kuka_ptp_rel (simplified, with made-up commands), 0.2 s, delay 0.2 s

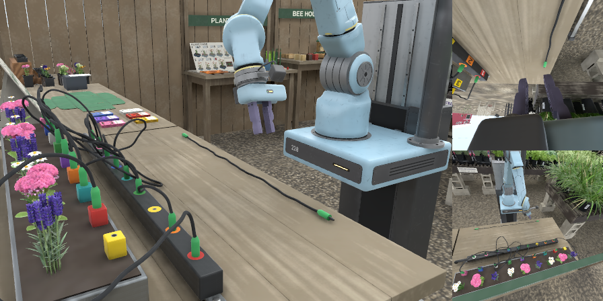R joints -7 23 6 126 33 36 45, 449 158 154, 4 40 -92, -98 -18 -12, 24. Torso joints 516. Base. Camera 886 799 352, -47 -83 -30, -87 49 0

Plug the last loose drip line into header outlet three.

PTP_REL {A1 4.52, A2 5.39, A3 7.70, A4 2.41, A5 16.31, A6 -3.27, A7 -12.14}
SET_torso({t1 -1.0})
